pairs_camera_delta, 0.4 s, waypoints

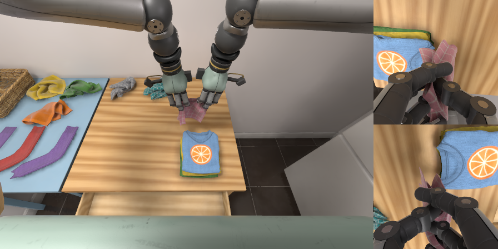R 67 -83 560, -17 57 80, 0 81 -58, 0, tips 0 -3 140, 23 -15 139, 0 12 149, -23 -11 141. L -20 -76 565, 16 58 80, 0 -81 59, 0, tips 0 5 143, 23 10 140, 0 -13 148, -23 6 144. Base. Head 0 54. Camera 1443, 0 -57 -82

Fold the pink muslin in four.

R: position x=+3 y=+3 z=-6 rotation rx=+0.2 ry=+0.3 rz=+0.2 thumb thumb_x=+0 thumb_y=+16 thumb_z=-10 index index_x=+0 index_y=+0 index_z=+0 middle middle_x=+0 middle_y=-24 middle_z=-11 ring ring_x=+0 ring_y=-3 ring_z=-2 | L: position x=+0 y=+3 z=-6 rotation rx=+0.4 ry=-0.3 rz=-0.3 thumb thumb_x=+0 thumb_y=-24 thumb_z=-16 index index_x=+0 index_y=+0 index_z=+0 middle middle_x=+0 middle_y=+22 middle_z=-9 ring ring_x=+0 ring_y=+10 ring_z=-6 | base forward=-86 left=-12 turn_left=-0.1 | head pan=+0.1 tilt=+0.0
